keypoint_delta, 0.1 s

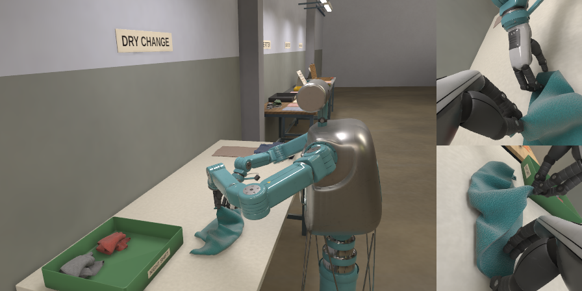R 34 720 1481, -2 100 -3, -68 -4 -74, 40, tips 15 19 124, 21 74 125, 4 74 126. L -30 639 1366, -1 100 5, 15 5 -99, 0, tips 15 -35 125, 22 -48 125, 6 -46 124. Base. Camera 1539, -1 26 96, 100 5 0

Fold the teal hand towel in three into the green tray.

R500503500t500500500i500500500m501500500 L500500500t504466485i496519490m499507496
